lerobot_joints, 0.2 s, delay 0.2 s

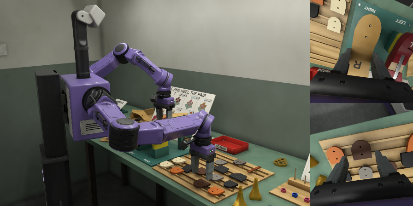R joints 135 99 39 112 -65 -105 36, 396 -468 64, 0 0 -100, -24 97 0, 66. L joints 127 -5 65 88 -26 -81 122, 401 -112 178, 0 0 -100, -39 92 0, 49. Torso joints 664. Base. Camera -201 -1442 621, 37 90 -23, 92 -39 -3
{"right_j1.pos": 134.9, "right_j2.pos": 98.5, "right_j3.pos": 39.4, "right_j4.pos": 112.2, "right_j5.pos": -64.6, "right_j6.pos": -105.1, "right_j7.pos": 36.2, "right_grip.pos": 70, "left_j1.pos": 127.2, "left_j2.pos": -5.3, "left_j3.pos": 64.9, "left_j4.pos": 88.3, "left_j5.pos": -25.9, "left_j6.pos": -80.7, "left_j7.pos": 122.5, "left_grip.pos": 52, "t1.pos": 664.2, "forward.pos": 0.0, "left.pos": 0.0, "turn_left.pos": 0.0}

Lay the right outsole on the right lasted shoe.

{"right_j1.pos": 134.9, "right_j2.pos": 98.5, "right_j3.pos": 39.4, "right_j4.pos": 112.2, "right_j5.pos": -64.6, "right_j6.pos": -105.1, "right_j7.pos": 36.2, "right_grip.pos": 70, "left_j1.pos": 125.0, "left_j2.pos": -6.7, "left_j3.pos": 62.5, "left_j4.pos": 89.0, "left_j5.pos": -29.1, "left_j6.pos": -76.2, "left_j7.pos": 121.7, "left_grip.pos": 44, "t1.pos": 664.3, "forward.pos": 0.0, "left.pos": 0.0, "turn_left.pos": 0.0}
